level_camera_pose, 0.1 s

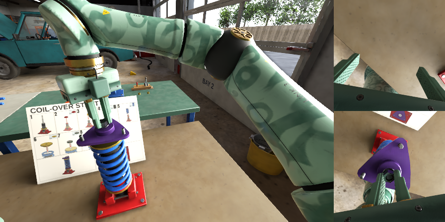R -162 193 291, 1 100 0, 64 -1 77, 18. L -395 379 85, 0 100 1, 60 0 80, 110. Base. Head -33 30. Camera 516, 0 49 87, 100 0 0
R459548323501600500564499577018 L401595271500600501560500580110 B500500500 E500500

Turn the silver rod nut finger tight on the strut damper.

R459548323500600501592499539000
